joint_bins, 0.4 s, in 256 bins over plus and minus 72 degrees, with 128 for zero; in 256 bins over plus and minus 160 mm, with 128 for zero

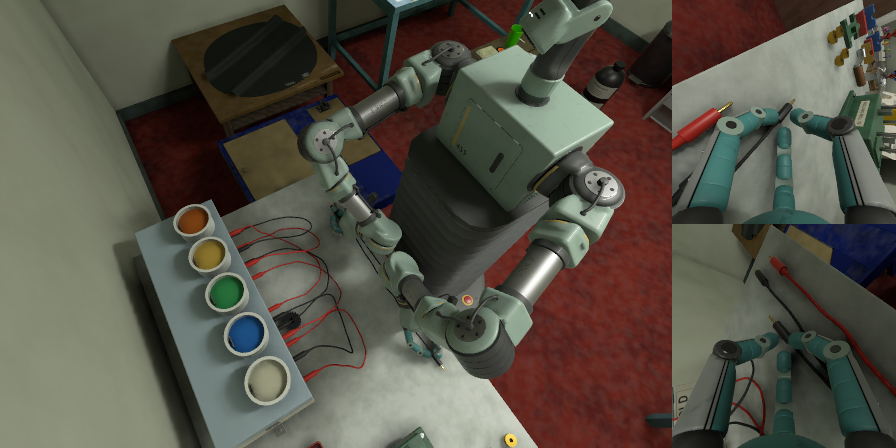R joints 86 1 -131 107 131 -129 60, 370 -176 819, 9 -78 -62, -7 61 -79, 15, tips 0 -16 147, 13 7 146, -14 8 147. L joints 87 20 -132 114 125 -130 59, 364 292 827, -4 78 -62, -2 62 78, 16, tips 0 16 147, 14 -8 147, -14 -8 147. Torso joints 367. Base. Camera 678 296 1788, -26 -40 -88, -86 51 2

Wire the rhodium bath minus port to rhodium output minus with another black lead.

127 128 128 126 127 128 126 29 128 128 128 128 128 128 128 128 128 126 128 128 126 126 128 127 29 128 128 128 128 128 128 128 128 128 128 128 128 128
